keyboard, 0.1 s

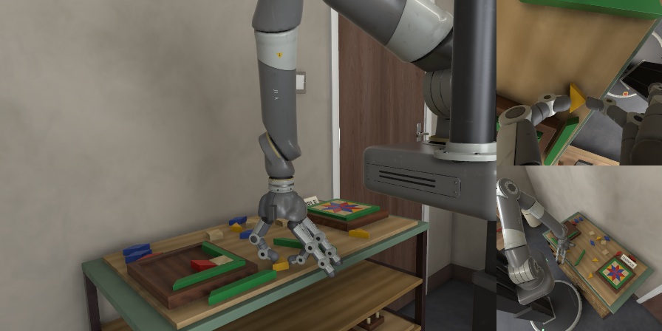R 68 354 828, 0 100 0, 89 0 -45, 23, tips 0 -25 157, 30 120 161, 0 21 159, -30 120 161. Base. Camera 1182, -1 14 99, 100 5 0

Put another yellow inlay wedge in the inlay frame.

> x4 index 0 -2 1 ring 0 -3 2
